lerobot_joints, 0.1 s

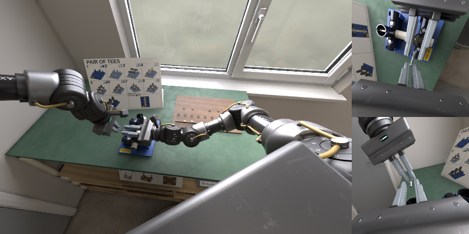R joints 50 32 -99 103 29 -6 -129, 526 20 141, 53 85 0, 85 -53 0, 20. L joints 107 9 -123 101 -49 -2 -120, 547 56 147, 22 -14 -97, -82 51 -26, 8. Torso joints 764. Base. Camera 119 -33 655, 57 -27 -77, -43 -90 0
{"right_j1.pos": 50.2, "right_j2.pos": 31.7, "right_j3.pos": -99.3, "right_j4.pos": 103.2, "right_j5.pos": 29.2, "right_j6.pos": -5.6, "right_j7.pos": -129.4, "right_grip.pos": 18, "left_j1.pos": 106.7, "left_j2.pos": 8.8, "left_j3.pos": -123.0, "left_j4.pos": 101.4, "left_j5.pos": -49.3, "left_j6.pos": -2.3, "left_j7.pos": -120.4, "left_grip.pos": 8, "t1.pos": 764.4, "forward.pos": 0.0, "left.pos": 0.0, "turn_left.pos": 0.0}

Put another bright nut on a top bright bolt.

{"right_j1.pos": 50.7, "right_j2.pos": 33.3, "right_j3.pos": -99.7, "right_j4.pos": 105.0, "right_j5.pos": 28.6, "right_j6.pos": -6.4, "right_j7.pos": -129.9, "right_grip.pos": 18, "left_j1.pos": 106.7, "left_j2.pos": 8.7, "left_j3.pos": -123.0, "left_j4.pos": 101.4, "left_j5.pos": -49.3, "left_j6.pos": -2.3, "left_j7.pos": -120.4, "left_grip.pos": 0, "t1.pos": 764.5, "forward.pos": 0.0, "left.pos": 0.0, "turn_left.pos": 0.0}
